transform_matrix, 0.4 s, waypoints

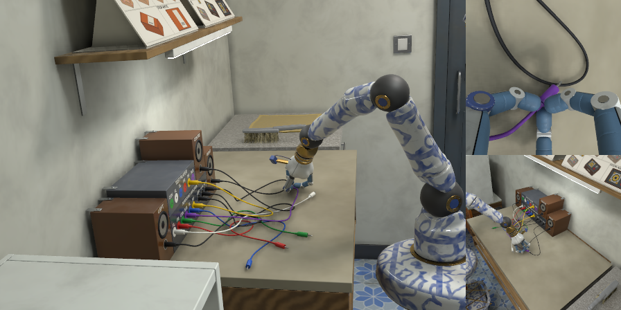R 532 -183 13, 39 -39 -83, -33 -90 27, 6, tips 0 -12 131, 9 5 129, -8 6 131. Base. Camera 76 1474 687, 35 -89 -30, -93 -34 -8
matrix: 0.860 -0.334 0.386 0.532 -0.173 -0.902 -0.395 -0.183 0.480 0.273 -0.834 0.013; gripper: 0.006; thumb: 0.000 -0.012 0.131; index: 0.009 0.005 0.129; middle: -0.008 0.006 0.131
base: 0.000 0.000 0.000

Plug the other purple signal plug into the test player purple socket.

matrix: 0.859 -0.335 0.386 0.533 -0.174 -0.902 -0.396 -0.183 0.481 0.273 -0.833 0.047; gripper: 0.000; thumb: 0.000 -0.008 0.129; index: 0.005 0.003 0.129; middle: -0.003 0.002 0.128
